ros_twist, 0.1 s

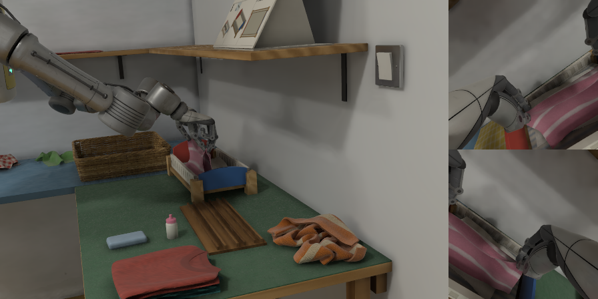R 691 57 156, 16 -1 -99, 99 -1 16, 0, tips 18 45 133, 25 56 133, 8 54 136, -11 46 60. L 695 270 156, 16 0 -99, -99 1 -16, 0, tips 17 -41 133, 24 -56 134, 6 -51 135, -11 -46 60. Base. Camera 253 -1503 517, 30 93 -22, 95 -32 -7

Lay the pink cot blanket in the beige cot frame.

right_twist: {linear: {x: 0.096, y: -0.002, z: -0.102}, angular: {x: 0.00, y: -0.05, z: 0.00}}
right_gripper: {position: 0.000}
right_thumb: {thumb_x: 0.000, thumb_y: 0.000, thumb_z: 0.000}
right_index: {index_x: 0.000, index_y: 0.000, index_z: 0.000}
right_middle: {middle_x: 0.000, middle_y: 0.000, middle_z: 0.000}
right_ring: {ring_x: 0.000, ring_y: 0.000, ring_z: 0.000}
left_twist: {linear: {x: 0.097, y: -0.001, z: -0.103}, angular: {x: 0.03, y: -0.10, z: -0.01}}
left_gripper: {position: 0.000}
left_thumb: {thumb_x: 0.000, thumb_y: 0.000, thumb_z: 0.000}
left_index: {index_x: 0.000, index_y: 0.000, index_z: 0.000}
left_middle: {middle_x: 0.000, middle_y: 0.000, middle_z: 0.000}
left_ring: {ring_x: 0.000, ring_y: 0.000, ring_z: 0.000}
cmd_vel: {linear: {x: 0.000, y: 0.000}, angular: {z: 0.00}}
